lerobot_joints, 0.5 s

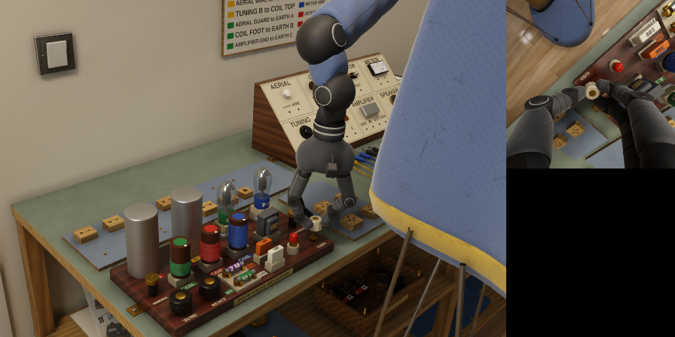R joints 82 33 -115 132 -70 -26 141, 450 -111 80, 1 3 -100, 70 71 3, 13, tips 0 -19 175, 15 18 178, -15 15 178. Torso joints 868. Base. Camera -166 665 670, 65 -62 -44, -68 -73 4
{"j1.pos": 81.9, "j2.pos": 32.7, "j3.pos": -115.4, "j4.pos": 132.4, "j5.pos": -70.3, "j6.pos": -25.7, "j7.pos": 141.3, "grip.pos": 8, "thumb_x.pos": 0.0, "thumb_y.pos": -18.7, "thumb_z.pos": 175.1, "index_x.pos": 15.2, "index_y.pos": 17.8, "index_z.pos": 177.5, "middle_x.pos": -15.2, "middle_y.pos": 14.9, "middle_z.pos": 177.5, "t1.pos": 867.8, "forward.pos": 0.0, "left.pos": 0.0, "turn_left.pos": 0.0}

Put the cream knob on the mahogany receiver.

{"j1.pos": 81.0, "j2.pos": 33.5, "j3.pos": -115.2, "j4.pos": 131.2, "j5.pos": -69.1, "j6.pos": -25.7, "j7.pos": 139.0, "grip.pos": 0, "thumb_x.pos": 0.0, "thumb_y.pos": 14.7, "thumb_z.pos": 157.2, "index_x.pos": 15.2, "index_y.pos": -12.1, "index_z.pos": 162.6, "middle_x.pos": -15.2, "middle_y.pos": -13.8, "middle_z.pos": 163.6, "t1.pos": 867.9, "forward.pos": 0.0, "left.pos": 0.0, "turn_left.pos": 0.0}
